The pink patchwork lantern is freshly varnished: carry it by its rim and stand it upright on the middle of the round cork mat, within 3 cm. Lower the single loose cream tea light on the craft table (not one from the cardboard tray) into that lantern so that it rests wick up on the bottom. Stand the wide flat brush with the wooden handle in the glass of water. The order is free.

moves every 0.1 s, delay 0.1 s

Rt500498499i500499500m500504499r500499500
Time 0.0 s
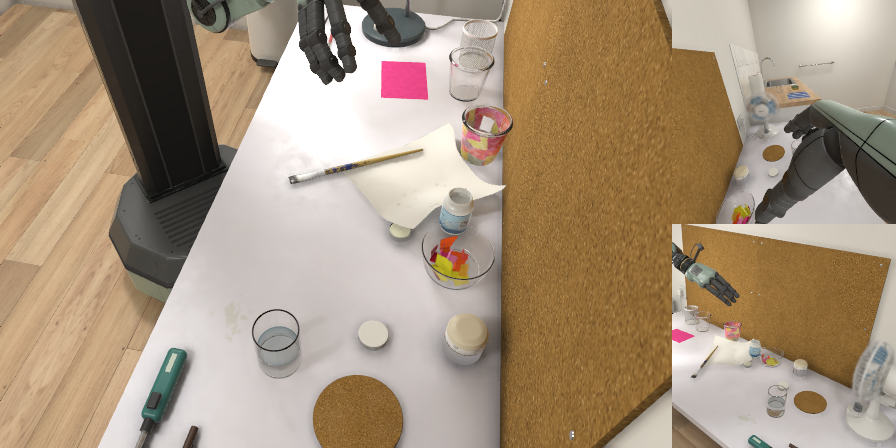C550 R515607425551571451446482418115t519487648i527625649m505626650r484626645e445634510

Rt499487495i501502500m500514497
Rt498479490i501493502m500514497
Rt498483492i500491502m501514496
Rt499488493i500496501m500514495
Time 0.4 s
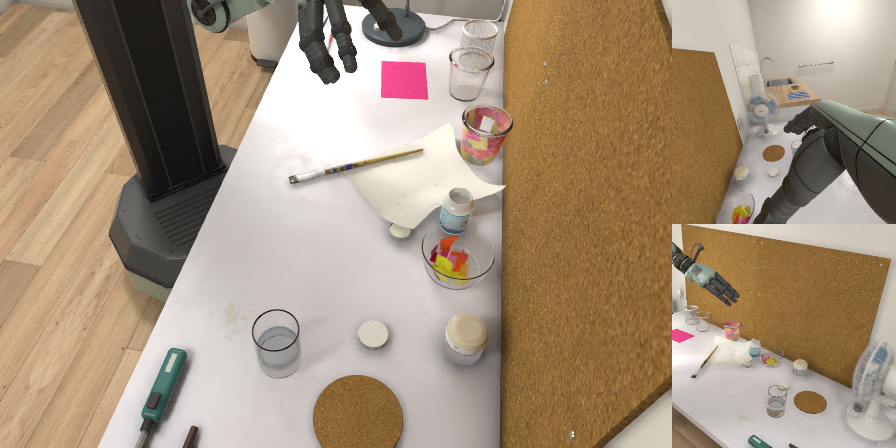C550 R515607425551571451446482418115t518472641i528621651m505639647r484625645e445634510

Rt500494497i500505499m500514495
Ri500506499m500511496
Ri500505499m500508497
R500500500t499494496i500499500m500507497
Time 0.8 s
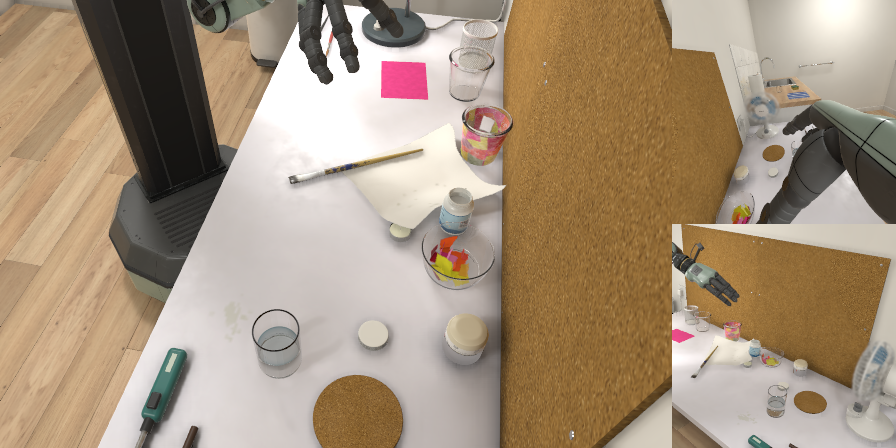C550 R515607425551571451446482418115t518470640i528620651m505655642r484625645e445634510

Ri500501500m500506498
Ri500497501m500505498
Ri500496501m500505498
Ri500498501m500505498
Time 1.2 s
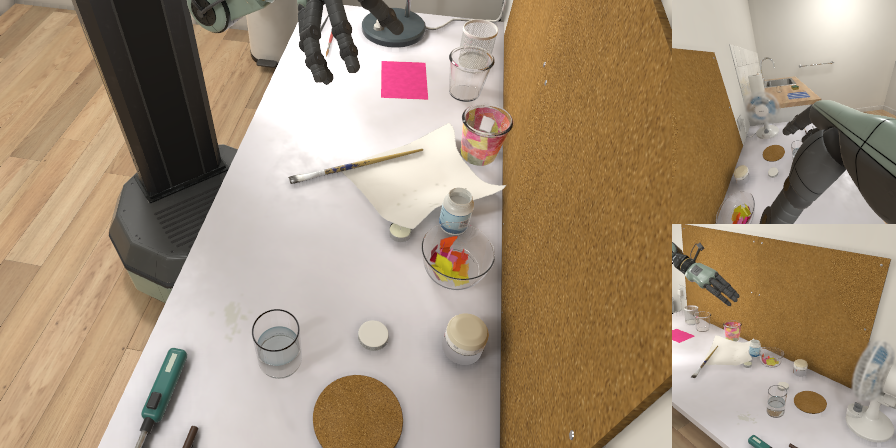C550 R515607425551571451446482418115t517463636i528619651m505662639r484625645e445634510

Ri500502499m500503498
R500504499500497502500m500502499
R499510497500491504500i500504499
R499516495499487506500i500504499
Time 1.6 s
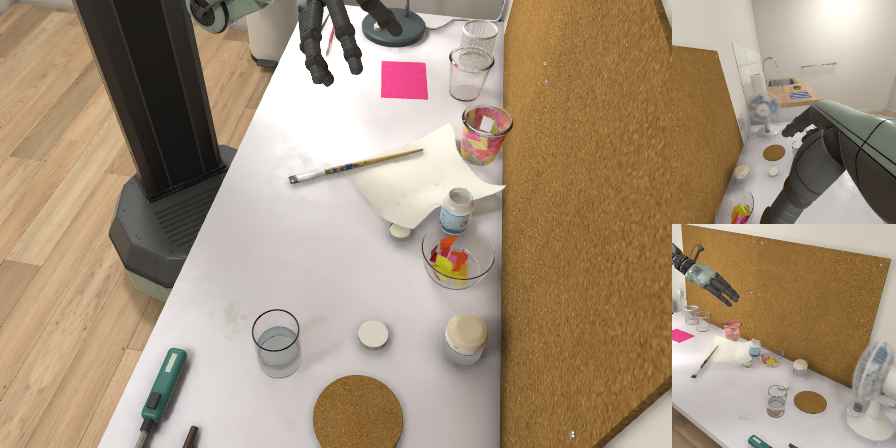C550 R515609425551572453449481416115t517463636i528615652m505667637r484625645e444634510

R499518494499484507500
R499519494499483507500i500503499
R499520493499484507500i500501500
R499520493499484508500i500499500
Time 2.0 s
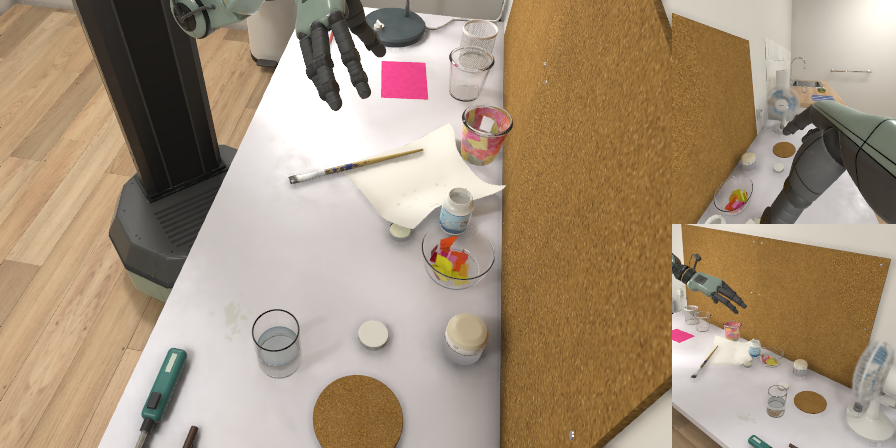C550 R515617423553577465473476407115t517463636i528620651m505667636r484625645e436637510

R499520494499484508500
R500519494500484507500i500503499
R500519494500483507500i500504499
R500519494499483508500i500504499
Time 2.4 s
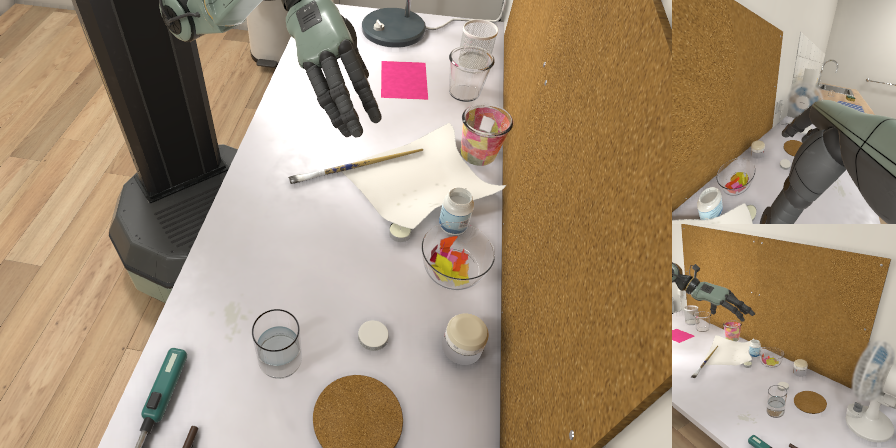C550 R515626421550584477501473404115t517463636i528616652m505667637r484625645e431639509

R500520494499484508500i501504499
R500520494499484507500
R500520494499484507500
R500519494500484507500
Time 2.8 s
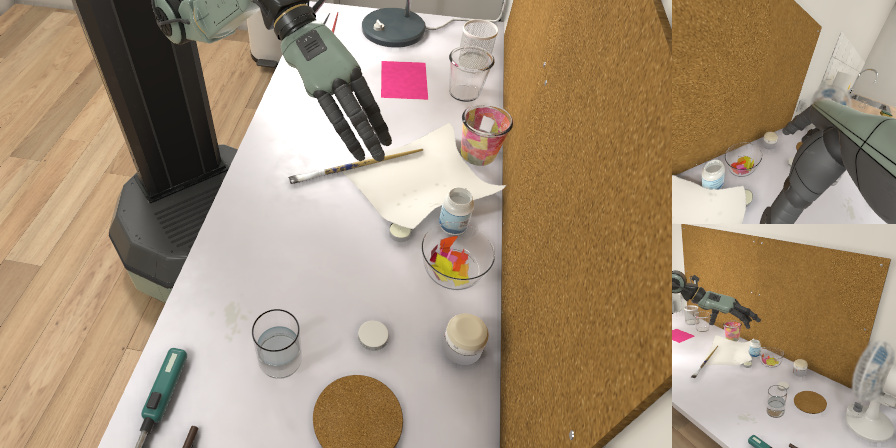C550 R515636418544589488529474408115t517463636i528621651m505667637r484625645e428639506

R500519494500484508500
R501519494499484508500
R501520494499484507500
R501520494499484507500
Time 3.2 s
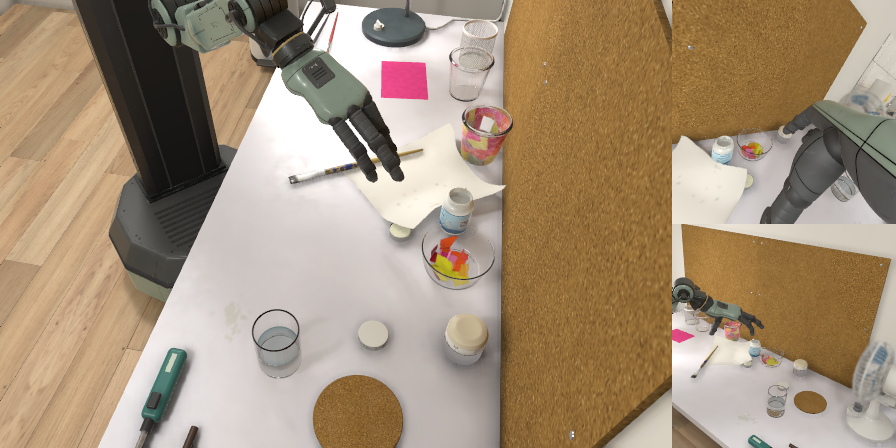C550 R515645416535594497554478419115t517463636i528621650m505667637r484625645e428637501

R501519494499484508500
R500519494500484508500
R501519495500484507500
R501520495499484507500
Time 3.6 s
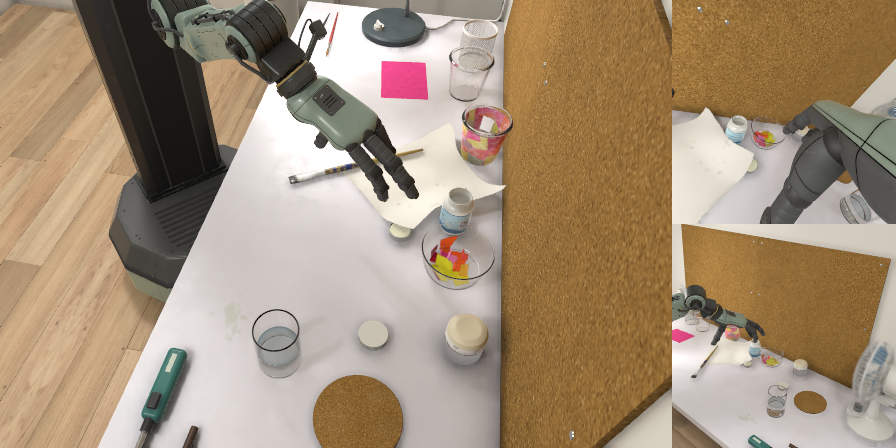C550 R515654414523597504575485436115t517463636i528621650m505667637r484625645e430634495

R501520495499484508500
R501519495499484508500
R501519495499484508500
R501520494499484508500
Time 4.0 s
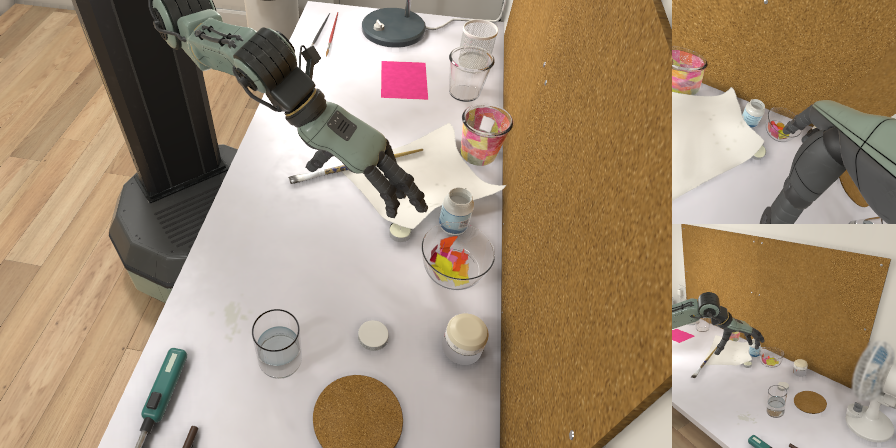C550 R514663412509599507590495457115t517463636i528621650m505667637r484625645e434630487

R501520495499484507500
R501520495499484507500
R501519495499484508500
R502516496499486507500
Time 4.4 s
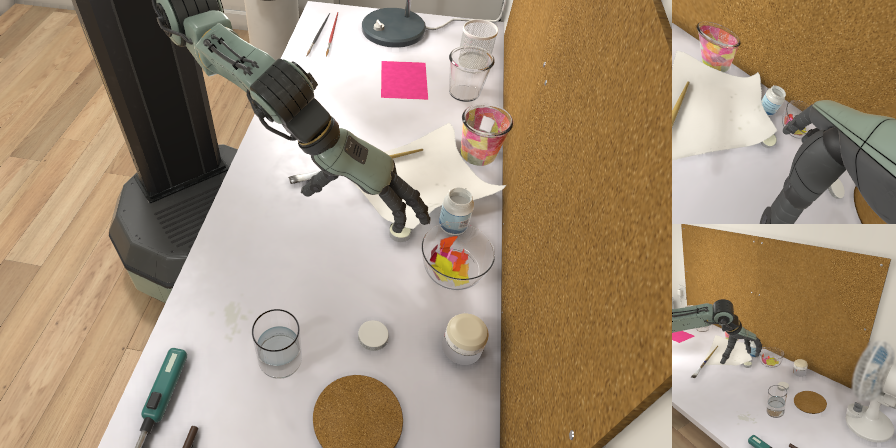C550 R514672409496600506598505482115t517463636i528621650m505667637r484625645e439623479

R501513498500490505500
R500508499500494503500
hold
hold
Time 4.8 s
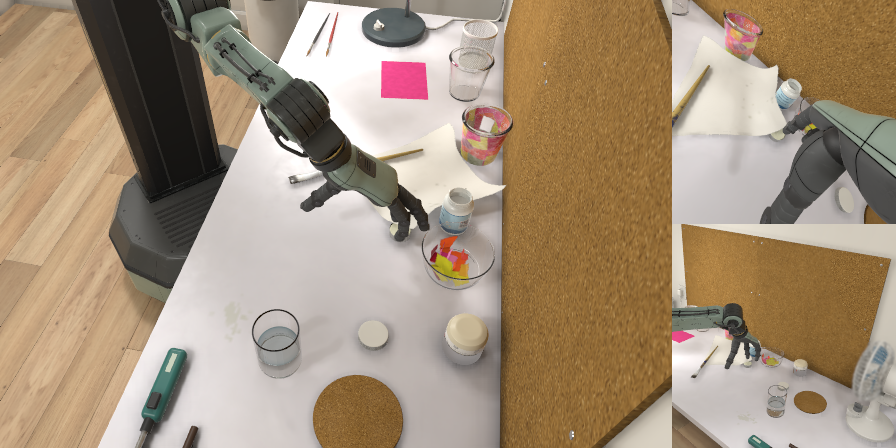C550 R514677408488599505599512496115t517463636i528621650m505667637r484625645e443617473

hold
Ri499504499
hold
Ri500492502
Ri501492502
Ri501493502
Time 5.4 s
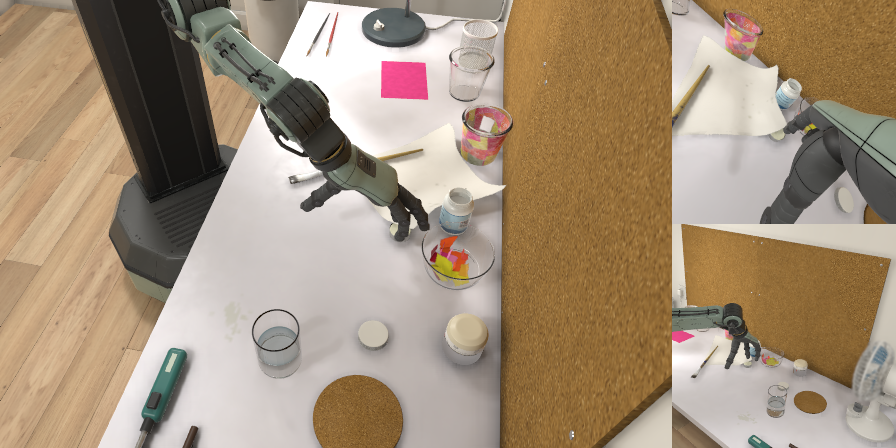C550 R514677408488599505599512495115t517463636i528621651m505667637r484625645e443617474

hold
hold
Ri499500500
Ri500499500
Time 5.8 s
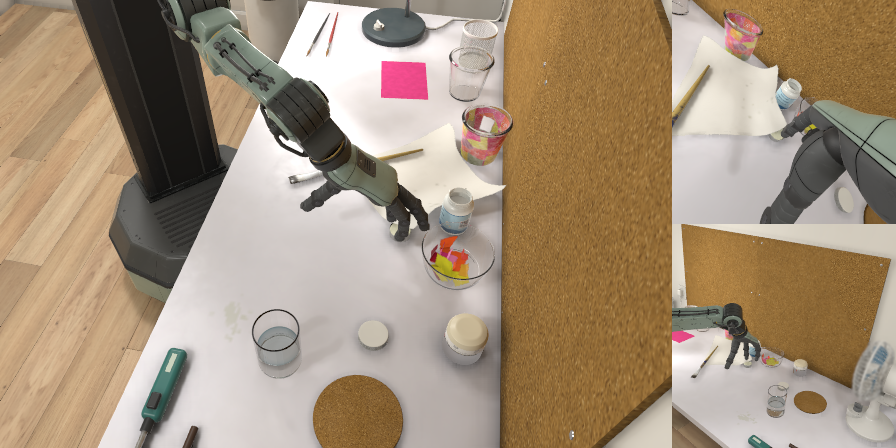C550 R514677408488599505599512495115t517463636i528613652m505667637r484625645e443617474

hold
Ri500498500
Ri500495501
Ri499494501
R500501501
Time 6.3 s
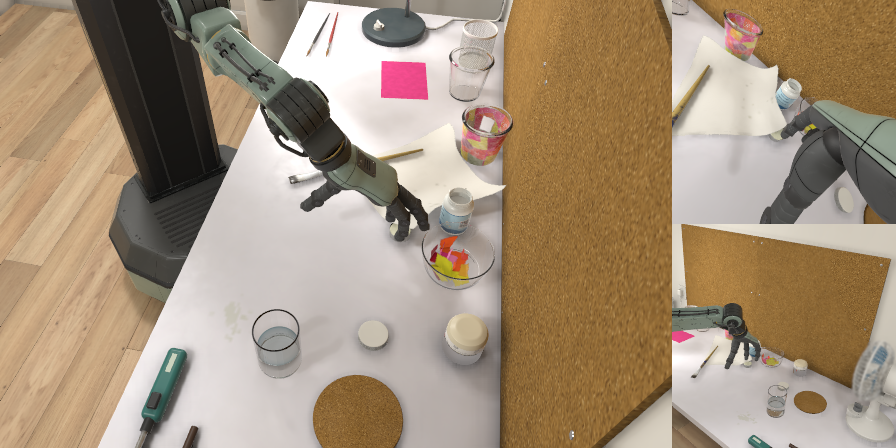C550 R514677408488599505599512495115t517463636i528610653m505667637r484625645e443617474

R501508503i500499500
R501515506
R501518508i501500500
R501518507i500499500
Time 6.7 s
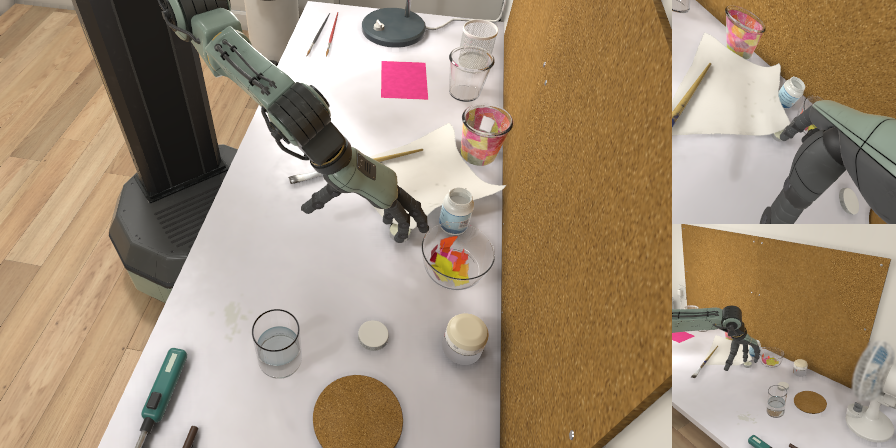C550 R515680410488599505599512495115t517463636i528607653m505667637r484625645e443618475

R500516504
R500514504
R499515507
R498516509
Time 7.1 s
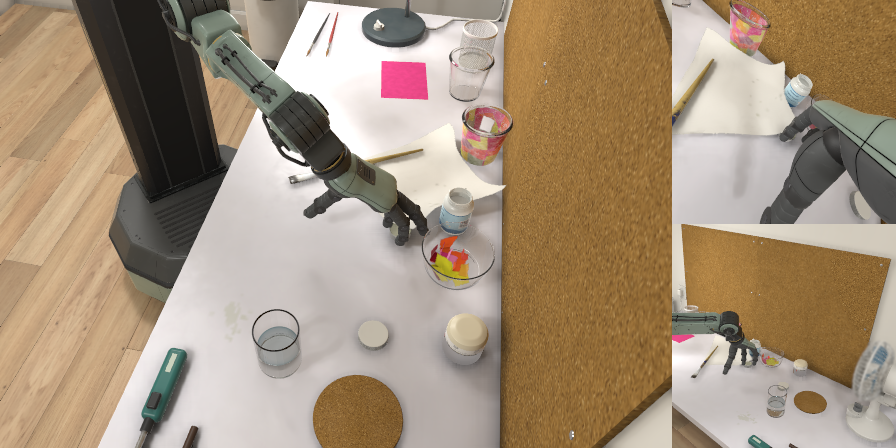C550 R515685412490599504599510495115t517463636i527604654m505667637r484625645e442619476

hold
R498515506i502500500
hold
Ri501499500
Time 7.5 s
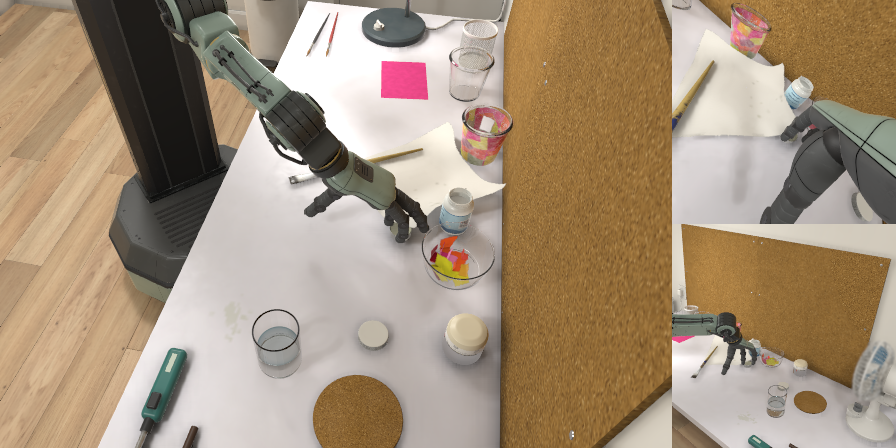C550 R516685413493600504600507495115t517463636i526606653m505667637r484625645e441621478

hold
hold
R498509503
R498503503
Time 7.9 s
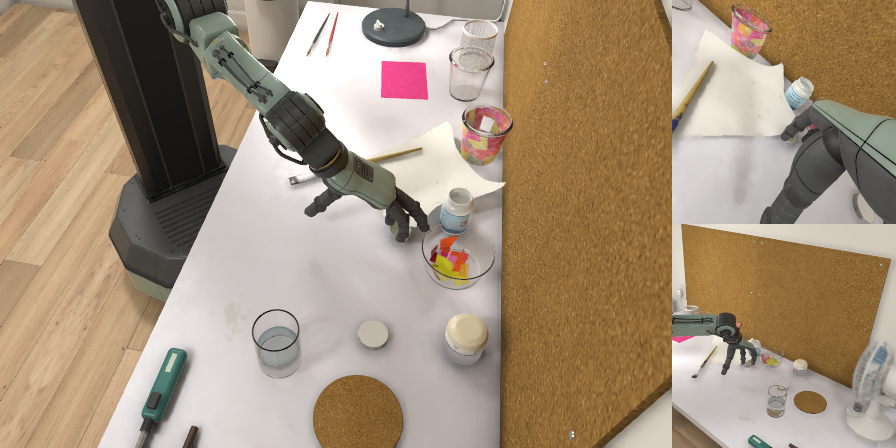C550 R516685414493600504600507495115t517463636i527607653m505667637r484625645e441622478

R498499501i501499500
R499495499
R499494496
R499495494
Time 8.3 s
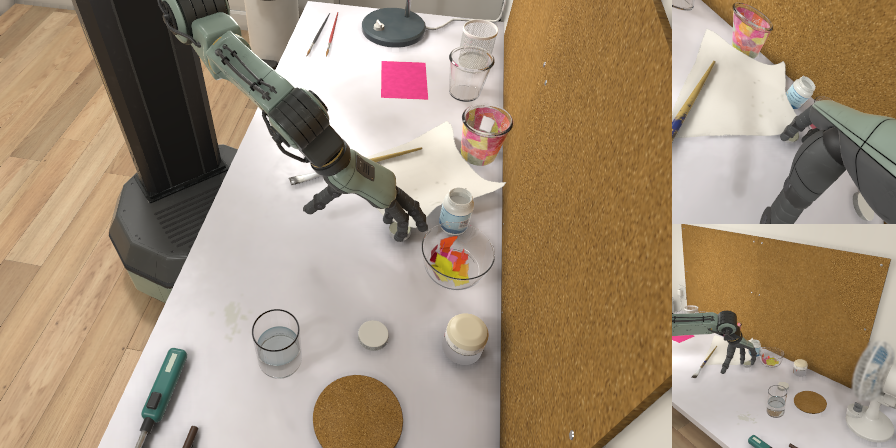C550 R515684414489599505599511495115t517463636i527606653m505667637r484625645e442621478

R499497495
hold
hold
hold
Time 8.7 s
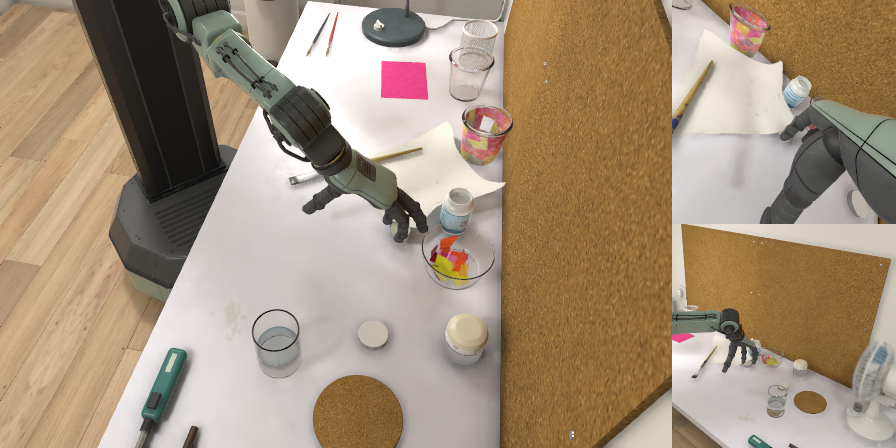C550 R515683412488599505599512495115t517463636i527606653m505667637r484625645e442620476

Ri500504499
hold
hold
Ri500499500
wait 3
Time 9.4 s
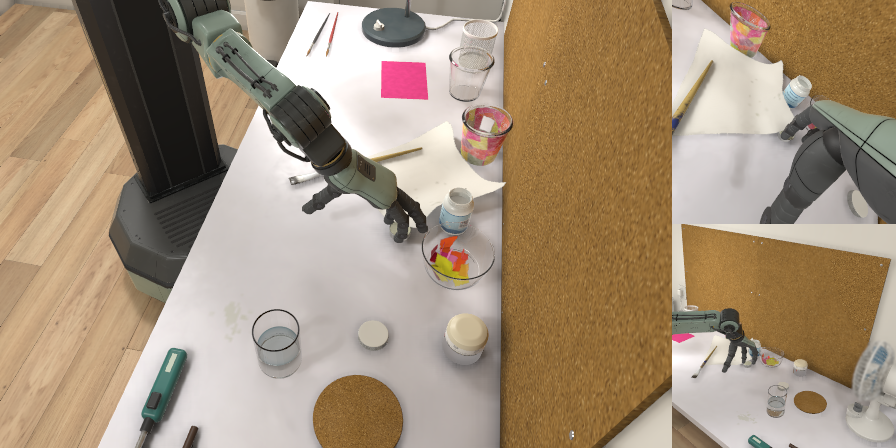C550 R515683412488599505599512495115t517463636i527608652m505667637r484625645e442620476

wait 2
Ri500497500
Ri501492501
Ri501492501
Ri501492500
Ri500492500
Ri500492500
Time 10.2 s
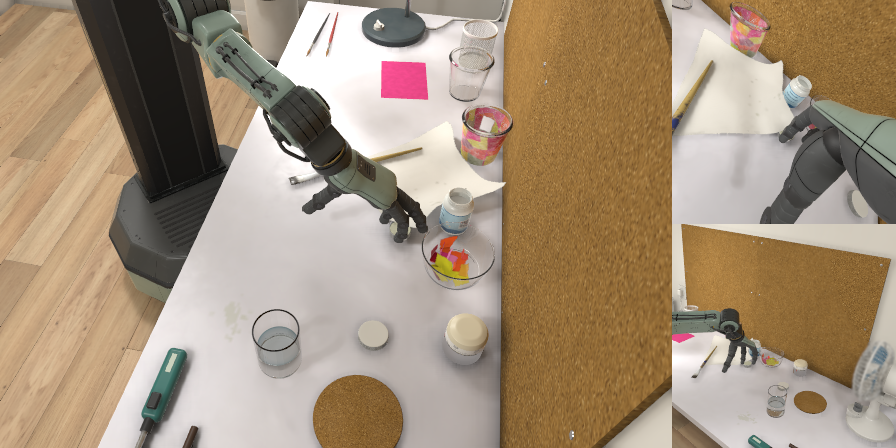C550 R515683412488599505599512495115t517463636i528600653m505667637r484625645e442620476

Ri500492499
Ri500492499
Ri499492499
Ri499492499
